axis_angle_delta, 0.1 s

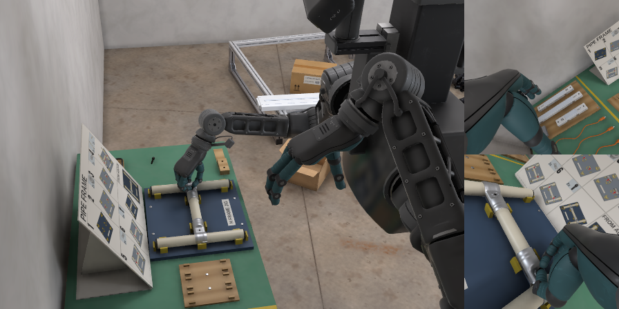R 430 -385 800, -1 -1 -100, 83 56 -2, 0, tips 18 35 106, 19 54 108, 7 43 70, -10 41 62. L 293 245 1296, 0 0 -100, -100 0 0, 96, tips 15 12 123, 21 -106 124, 4 -106 125, -13 -107 122. Base. Camera 544 908 1848, -15 -80 -58, -99 17 2

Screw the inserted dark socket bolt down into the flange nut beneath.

right position: 0.0 0.1 0.0; rotation: 0.00 -0.02 -1.00 29.0; thumb: 0.1 0.7 -0.3; index: 0.1 -0.8 -0.4; middle: 0.0 0.0 -0.3; ring: 0.0 0.0 -0.1
left position: 0.0 0.0 0.0
base: 0.0 0.0 0.0
